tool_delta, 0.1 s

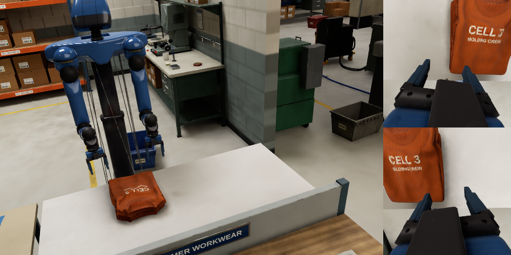R -614 998 1538, 12 97 -19, -89 2 -46, 82. L -300 999 1654, 2 98 -22, -98 -3 -22, 82. Base. Camera 2022, -4 45 89, 100 8 0

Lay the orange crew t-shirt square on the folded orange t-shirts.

R473502488500501497503 L474499488500501502503 B500500500
